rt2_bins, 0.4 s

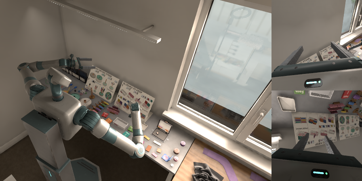R 627 -301 276, 68 32 -67, -6 92 38, 70. L 647 193 556, 77 -61 -19, -62 -78 0, 128. Base. Camera -530 -797 1560, 69 30 -65, 47 -88 9

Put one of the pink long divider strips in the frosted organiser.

0 131 172 97 183 183 109 115 128 128 128 128 128 128 0 128 128 128
